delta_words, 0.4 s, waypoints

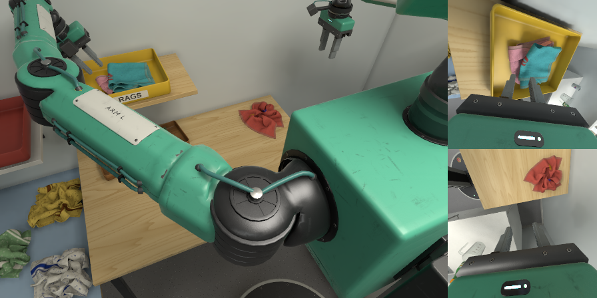R 350 512 907, 0 100 0, -38 0 92, 46. L -391 496 781, 39 90 17, 83 -43 35, 30. Base. Camera 921, 0 74 67, 100 -1 0

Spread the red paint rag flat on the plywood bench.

R right 0 L left 2 up 18 near 8 tipnear 1 tipleft 3 B500500500
